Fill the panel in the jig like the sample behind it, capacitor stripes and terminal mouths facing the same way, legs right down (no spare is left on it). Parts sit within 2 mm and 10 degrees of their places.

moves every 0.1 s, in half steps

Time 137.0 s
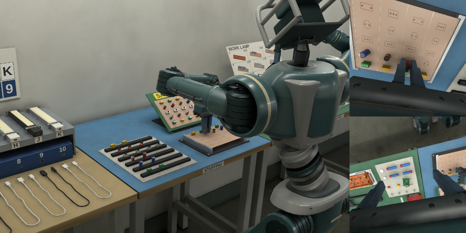C522 R619614672500600500424500435110e685594668 L540681653501600500424500435011e502609590

L502512499500500500497
L502510499500500500497
L500506500500500500497
L500504500500500500497
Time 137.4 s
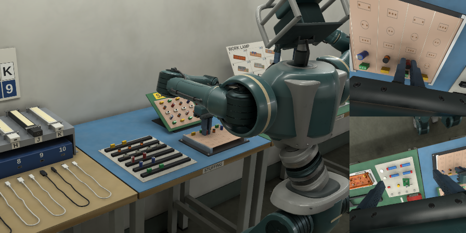C522 R619614672500600500424500435110e685594668 L540683652501600499424500435011e502610590

L500502500500500500497
L500502500500500500497
L500502500500500500497
L500502500500500500510
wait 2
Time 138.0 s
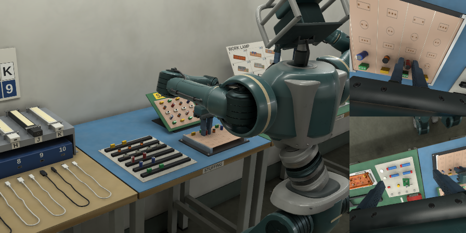C522 R619614672500600500424500435110e685594668 L540683652501600499424500435021e502610590

hold
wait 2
L500488500
L500476500
L495472498
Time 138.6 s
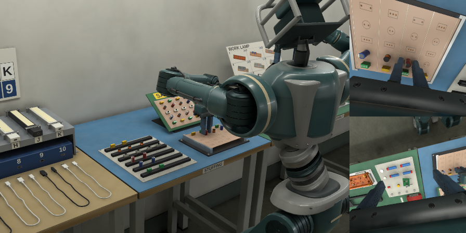C522 R619614672500600500424500435110e685594668 L540681652501600500424500435021e502608590

L485474494
L464480487
L442488478
L425494473e457490454
